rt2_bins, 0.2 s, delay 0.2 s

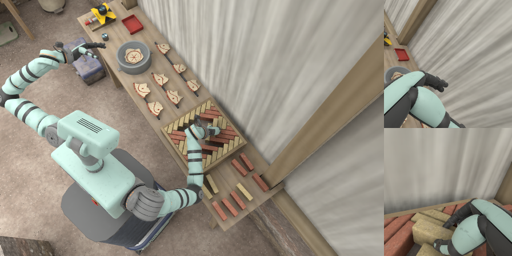R 586 -163 885, 51 30 -80, 49 -87 -1, 12, tips 13 22 104, 13 54 105, 5 38 52. L 377 333 1322, 56 -82 -10, -74 -55 38, 81, tips 13 10 103, 18 -89 104, 3 -89 105. Base. Camera 20 -487 2343, 30 26 -92, 65 -76 0

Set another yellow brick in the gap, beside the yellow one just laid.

0 128 128 128 128 128 128 255 128 128 128 128 128 128 128 128 128 128 128 128 128 128 128 0 128 128 128 128 128 128 128 128 128 128 128 128
